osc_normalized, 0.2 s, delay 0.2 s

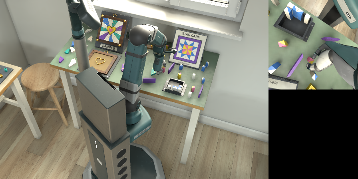R 457 158 806, 59 12 -80, -78 -16 -60, 5, tips 17 29 124, 18 57 108, 5 40 64. Base. Camera -520 -737 2108, 42 51 -75, 76 -64 0

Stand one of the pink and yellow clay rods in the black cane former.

[0.000, 0.000, 0.000, 0.000, 0.000, 0.000, 1.00, 0.010, 0.012, -0.001, 0.000, 0.000, 0.000, 0.000, 0.000, 0.000, 0.000, 0.000, 0.000]
